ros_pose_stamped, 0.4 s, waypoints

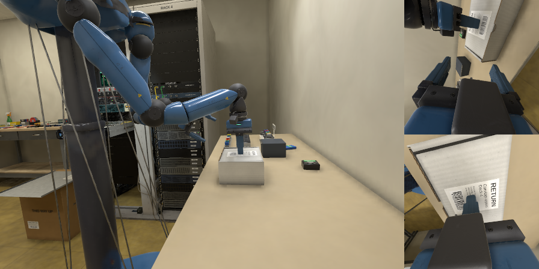R 545 -1 96, 3 0 -100, 100 -2 3, 0. L 409 82 172, 87 -2 -50, -50 0 -87, 94. Base. Camera 545 -862 304, -17 97 -16, 99 16 -6
right_pose: {position: {x: 0.5454, y: -0.0010, z: 0.0965}, orientation: {x: 0.715, y: 0.699, z: 0.009, w: 0.009}}
right_gripper: {position: 0.0000}
left_pose: {position: {x: 0.4086, y: 0.0824, z: 0.1724}, orientation: {x: -0.608, y: 0.617, z: -0.360, w: 0.347}}
left_gripper: {position: 0.0940}
base: {forward: 0.0000, left: 0.0000, turn_left: 0.000}

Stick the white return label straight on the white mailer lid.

right_pose: {position: {x: 0.5116, y: 0.0005, z: 0.1022}, orientation: {x: 0.715, y: 0.699, z: 0.010, w: 0.008}}
left_pose: {position: {x: 0.4092, y: 0.0824, z: 0.1722}, orientation: {x: -0.608, y: 0.616, z: -0.359, w: 0.350}}
base: {forward: 0.0000, left: 0.0002, turn_left: -0.001}
